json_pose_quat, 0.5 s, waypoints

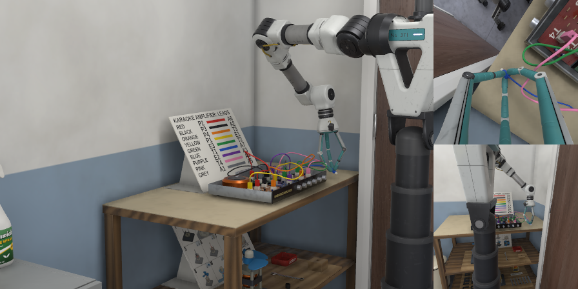R -269 -533 880, -7 13 -99, 36 -92 -15, 8, tips 0 -7 197, 11 3 199, -11 3 199. Base. Camera 1673 1066 1345, -64 -76 -15, -76 64 0
{"arm": {"position": [-0.269, -0.533, 0.880], "rotation": [0.072, -0.980, -0.184, 0.020], "gripper": 0.008, "thumb": [0.000, -0.007, 0.197], "index": [0.011, 0.003, 0.199], "middle": [-0.011, 0.003, 0.199]}, "base": [0.000, 0.000, 0.000]}

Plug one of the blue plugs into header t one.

{"arm": {"position": [-0.369, -0.570, 0.935], "rotation": [0.071, -0.980, -0.183, 0.021], "gripper": 0.000, "thumb": [0.000, -0.004, 0.196], "index": [-0.002, -0.001, 0.195], "middle": [0.003, -0.001, 0.194]}}
